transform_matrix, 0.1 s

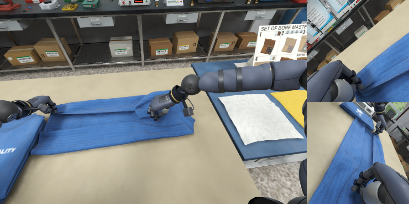R 468 -73 41, 1 4 -100, 17 99 4, 0, tips 10 58 116, 22 49 123, 3 63 128, -13 52 122, -28 54 109. L 569 414 32, 15 0 -99, -99 -1 -15, 0, tips 13 -61 115, 21 -48 122, 2 -57 126, -12 -50 122, -28 -52 109. Base. Head -7 49. Camera 128 -9 544, 66 -8 -75, -12 -99 0
right matrix: -0.986 0.166 0.007 0.468 0.166 0.985 0.035 -0.073 -0.001 0.036 -0.999 0.041; gripper: 0.000; thumb: 0.010 0.058 0.116; index: 0.022 0.049 0.123; middle: 0.003 0.063 0.128; ring: -0.013 0.052 0.122; little: -0.028 0.054 0.109
left matrix: 0.011 -0.989 0.149 0.569 -1.000 -0.011 0.002 0.414 -0.001 -0.149 -0.989 0.032; gripper: 0.000; thumb: 0.013 -0.061 0.115; index: 0.021 -0.048 0.122; middle: 0.002 -0.057 0.126; ring: -0.012 -0.050 0.122; little: -0.028 -0.052 0.109
base: 0.000 0.000 0.000
head: -0.121 0.850

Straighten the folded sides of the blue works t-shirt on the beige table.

right matrix: -0.987 0.158 0.007 0.462 0.158 0.987 0.035 -0.071 -0.001 0.036 -0.999 0.037; thumb: 0.020 0.076 0.104; index: 0.020 0.035 0.116; middle: 0.005 0.045 0.119
left matrix: 0.012 -0.989 0.144 0.568 -1.000 -0.011 0.003 0.415 -0.001 -0.144 -0.990 0.030; thumb: 0.020 -0.076 0.105; index: 0.019 -0.034 0.115; middle: 0.005 -0.045 0.119; ring: -0.012 -0.051 0.122
head: -0.119 0.850
